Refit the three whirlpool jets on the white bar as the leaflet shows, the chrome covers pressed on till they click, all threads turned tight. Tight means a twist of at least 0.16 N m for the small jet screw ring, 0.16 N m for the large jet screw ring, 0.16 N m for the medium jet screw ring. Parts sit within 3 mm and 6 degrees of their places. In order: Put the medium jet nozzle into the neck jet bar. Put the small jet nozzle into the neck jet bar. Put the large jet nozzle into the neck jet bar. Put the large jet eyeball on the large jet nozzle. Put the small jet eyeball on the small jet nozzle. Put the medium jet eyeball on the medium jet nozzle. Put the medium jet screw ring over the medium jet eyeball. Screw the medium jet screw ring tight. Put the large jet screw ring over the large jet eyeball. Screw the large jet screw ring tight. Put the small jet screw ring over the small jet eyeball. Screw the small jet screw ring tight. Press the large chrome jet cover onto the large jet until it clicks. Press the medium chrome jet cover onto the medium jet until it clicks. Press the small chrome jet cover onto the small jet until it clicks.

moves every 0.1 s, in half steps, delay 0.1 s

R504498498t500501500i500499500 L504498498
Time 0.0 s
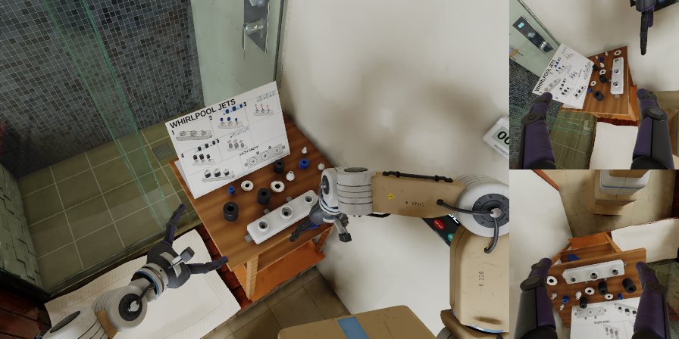C556 R547700340500600500405500469126t500426646i500574647e598619317 L475671324544549576564542436126t500575646i500426647e402657245

R504496498t500512500i500488500
R502492497
R501492498t500511499i500489499
Rt500507499i500490499 L502496497
Rt500506500i500489500
Rt500505500i500488500
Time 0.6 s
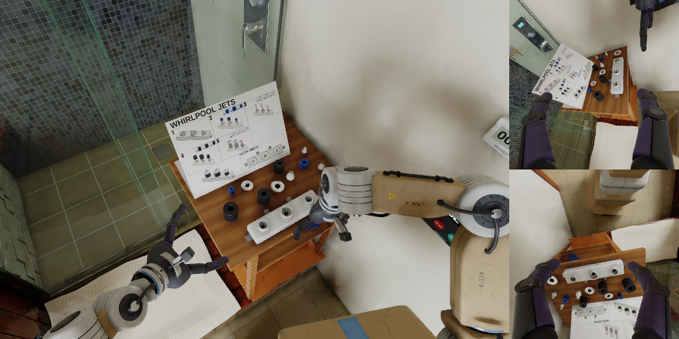C556 R547699340500600500405500469100t500441646i500557646e598619316 L475671323544549576564542436126t500575646i500426647e402657245

Rt500506500i500488500
Rt500507500i500488500
R505496497t500508500i500488500
R507496495t500508500i500488500
Rt500508500i500488500
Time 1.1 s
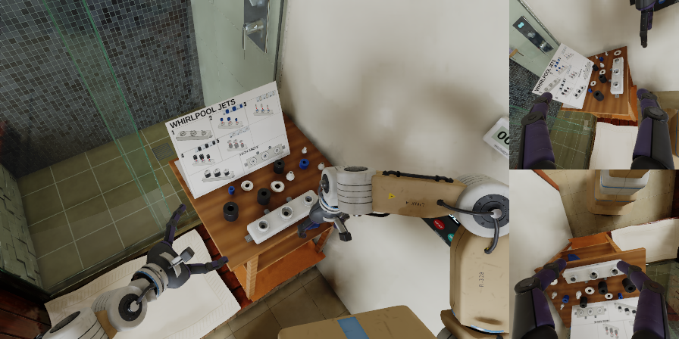C556 R547699340500600500405500469072t500451646i500540647e598619316 L475671323544549576564542436126t500575646i500426647e402657245

Rt500508500i500494500
Rt500508500i500495500
Rt500511500i500496500
Rt500512500
Rt500505499i500490498
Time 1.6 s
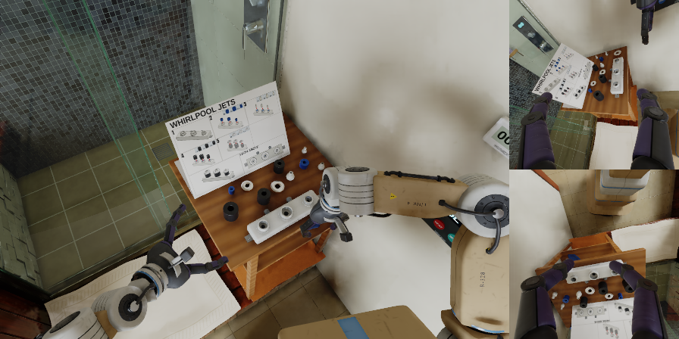C556 R548698340500600500405500469051t500463646i500531647e598619316 L475671323544549576564542436126t500575646i500426647e402657245

Rt500501500i500499500
R500500497500500503500t500506499i500492498
R490506497499502504500t500503501i500503501
R477514494497502510500
R463522492496504518500i500505501
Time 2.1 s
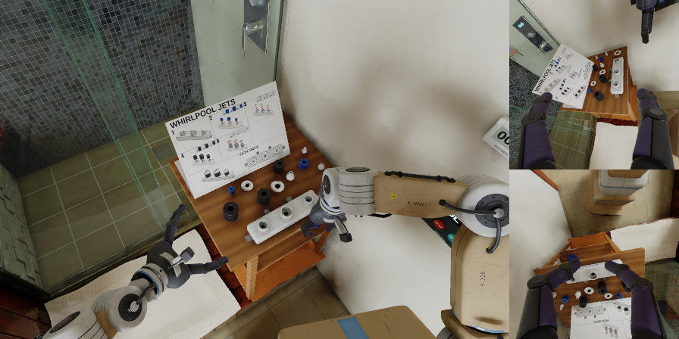C556 R547699339499600500405499470034t500472646i500523646e598620317 L475671323544549576564542436126t500575646i500426647e402657245

R451526487495506522500e512542537
R441526484493510528500e511556544
R431524484490516535500e516566548
R424518483486524540500e523574549
R417508486483532548500e527584547
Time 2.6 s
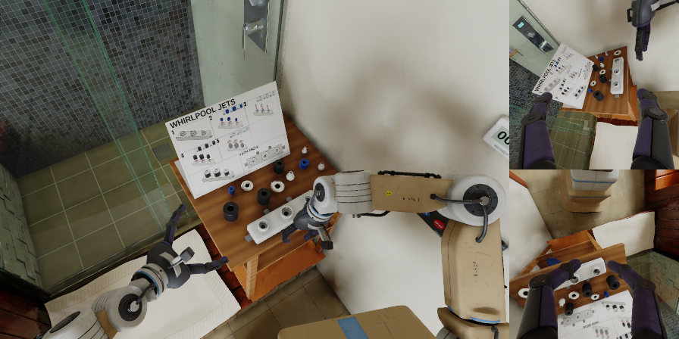C556 R530706336475597494405474480040t500471646i500528647e602634328 L475671323544549576564542436126t500575646i500426647e402657245

R415494494478540554500e535596543
R418480507473548557500e539606538
R429466523467558561500e541612529
R439458539463564563500e542620521
R455454551463568563500e540622511
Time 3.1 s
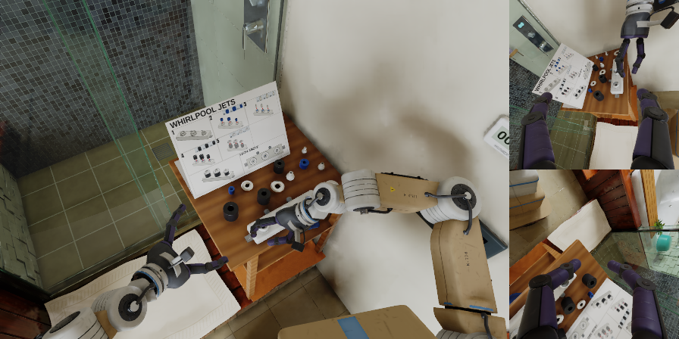C556 R507702338431572495429435527040t500472646i500528647e611660337 L475671323544549576564542436126t500575646i500426647e402657245

R467456558465568561500e530628501
R481462559469568559500e520626490
R495468558471568556500e508626481
R515476558471570553500e505624471
R541486561469574549500e501624460
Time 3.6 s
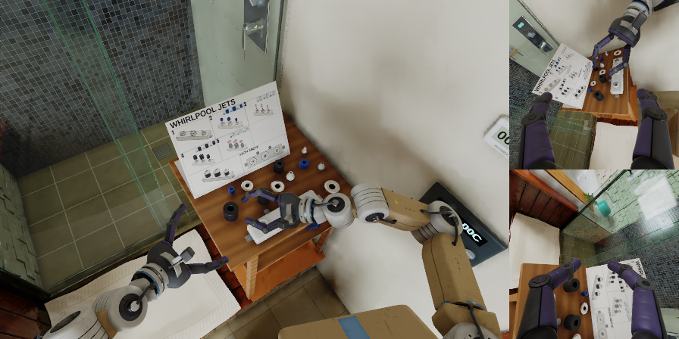C556 R501692354410534529497430571040t500472646i500528647e615691334 L475671323544549575564542436126t500575646i500426647e402657245

R570502563464578546500e501618450
R597520564459580542500e501614440
R621540560457582535500e504604434
R638558548456580529500e506590428
R645570530456578524500e507580429
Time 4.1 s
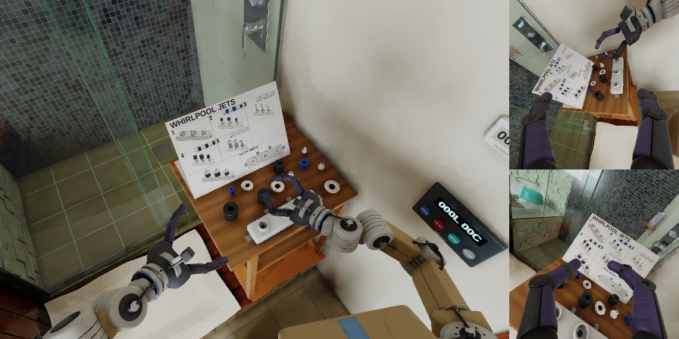C556 R520696370433523570561463570040t500472646i500528647e617713323 L475671323544549575564542436126t500575646i500426647e402657245

R647576511457574519500e508566432
R646578495459570513500
R632572482463562509500
R621568473465556506500e510528455
R598556470472546503500e506520464
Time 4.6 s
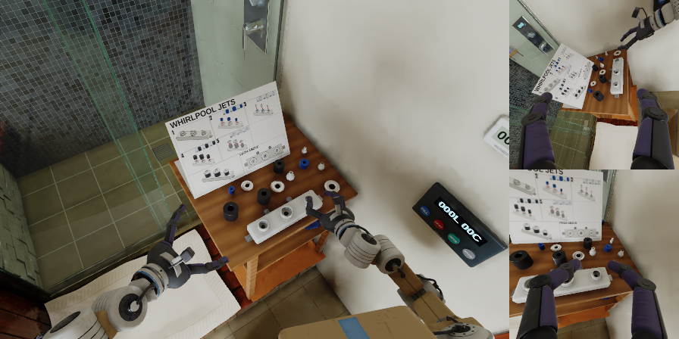C556 R557717373478546586596495528040t500472646i500528647e620730304 L475671323544549575564542436126t500575646i500426647e402657245

R578546469478538503500e504516470
R557532473484528500500e502510478
R535518482490518500500 L501498498
R516506490
R505500497
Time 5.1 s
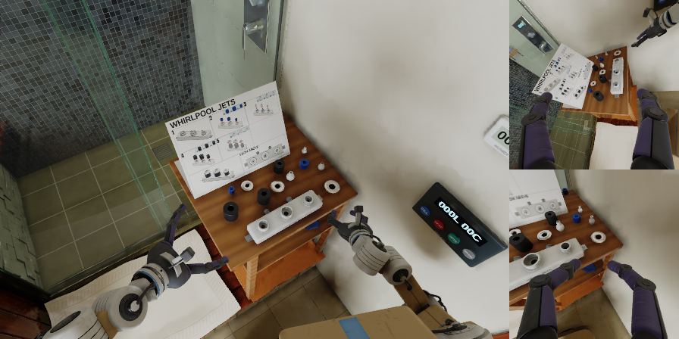C556 R576728367500560580600500500040t500472646i500528647e621735296 L475671323544549575564542436126t500575646i500426647e402657245

hold
hold
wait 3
R500496497
hold
hold
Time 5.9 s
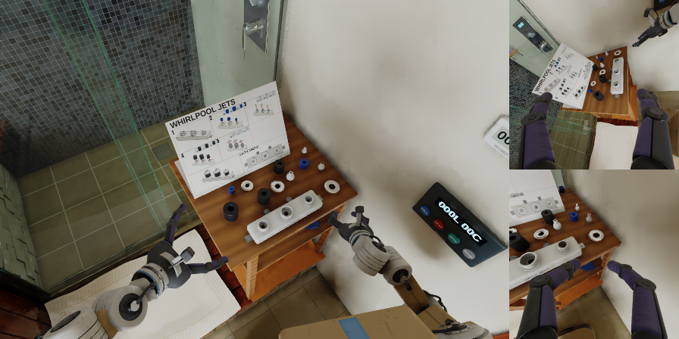C556 R576728366501561579600500499040t500472646i500528647e621735296 L475671324544549576564542436126t500575646i500426647e402657245

R501498498
hold
B500499502
B502497509
B506494521
B509490535
B512486548
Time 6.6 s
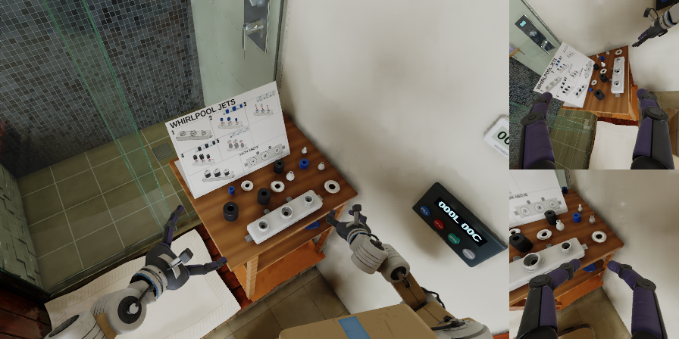C556 R572728369498561579600499503040t500472646i500528647e619734303 L473671323541549577567542438126t500575646i500426647e404657241

B515483558
B518481567
B519479574
B520478577
B521477580
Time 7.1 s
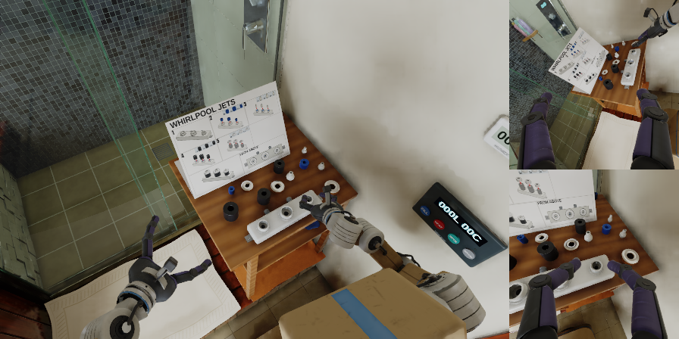C556 R547728385480561577597499525040t500472646i500528647e607734333 L461672317522549584579542455126t500575646i500426647e413657220

B521477579
B520478577
B519480572
R501496498500500500500 B517482565
B514484554
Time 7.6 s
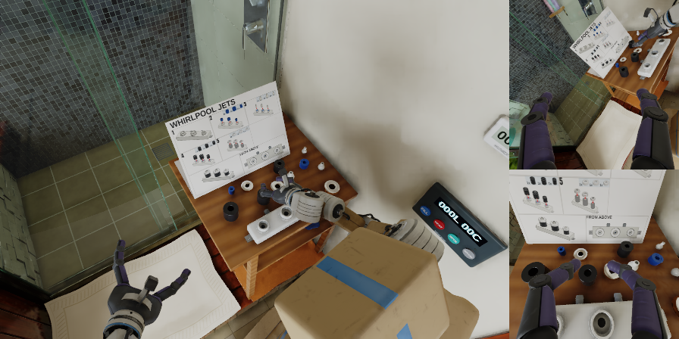C556 R513728396460561569586499551040t500472646i500528647e586734361 L449671307499549587588542478126t500575646i500426647e429657201

B511487543
B508491531
R502498497 B505494518
hold
hold
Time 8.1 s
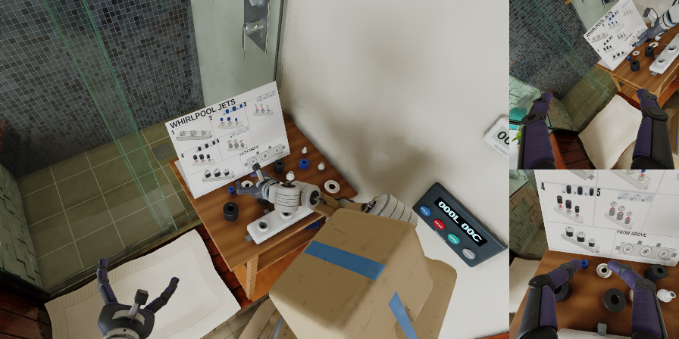C556 R498728397453561563580499560040t500472646i500528647e577735369 L445671302488549587590542489126t500575646i500426647e435657195

hold
hold
hold
R514500518
R526502538
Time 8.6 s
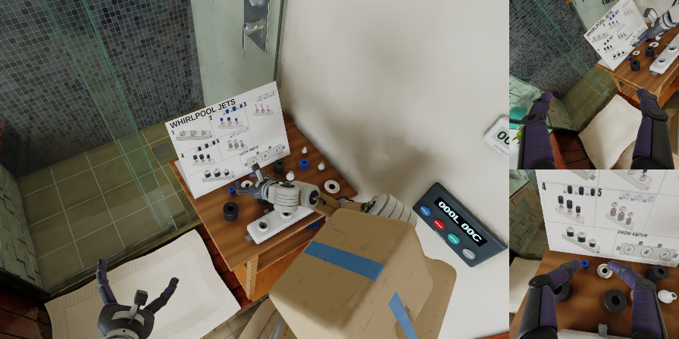C556 R498728398452561563580499560040t500472646i500528647e578735369 L445671302488549587590542489126t500575646i500426647e435657195

R541506561
R552508576499500502500
R560508588500502500500
R566508590502506501500
R569506590502512501500
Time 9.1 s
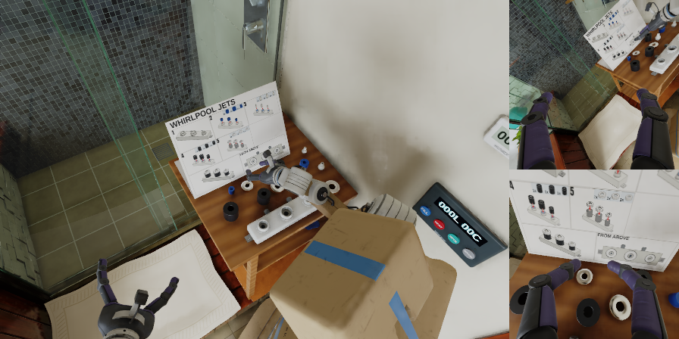C556 R508731413452562562580500561040t500472646i500528647e584739360 L445671302488549587590542489126t500575646i500426647e435657195

R574508587504514501500
R577508586504518501500
R580510583504522501500
R581508579504526501500
R585508577504528501500
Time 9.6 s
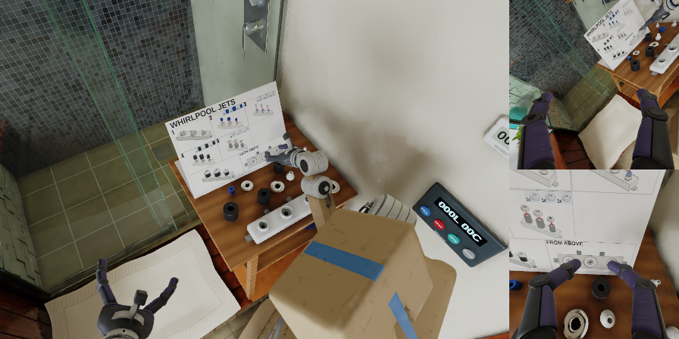C556 R528734436461561569587501549040t500472646i500528647e568741347 L445672302488549587590542489126t500575646i500426647e435657195

R579508567506528502500
R566506555506524502500
R550504540504520501500
R536502526503514500500
R521500512
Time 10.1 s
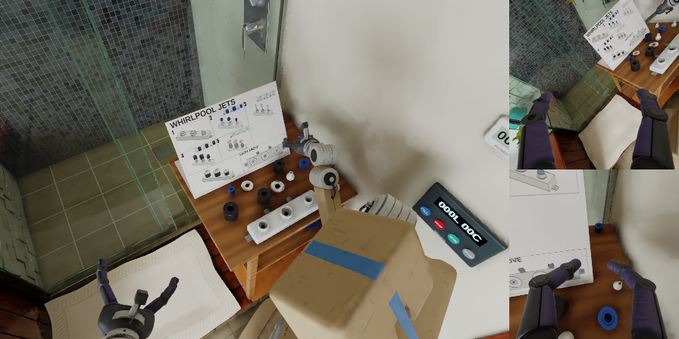C556 R544736451475558578595500530040t500472646i500528647e575741353 L445671302488549587590542489126t500575646i500426647e435657195

hold
hold
hold
R512494520498500506500
R522498537493498512500
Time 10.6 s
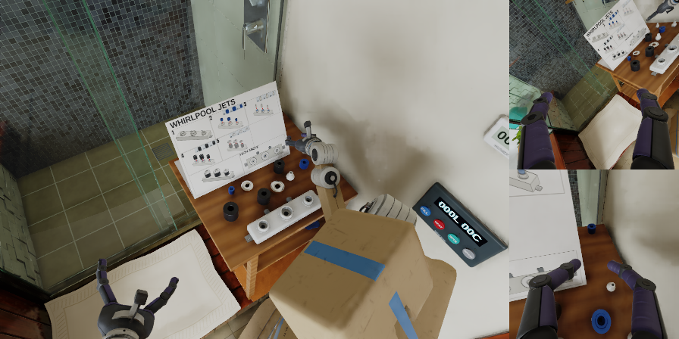C556 R546737452476557578596500529040t500472646i500528647e570741352 L445671302488549587590542489126t500575646i500426647e435657195

R517506546488498519500
R514510550485502522500
R510510551486512524500
R504510549485518526500
R498510547485520526500
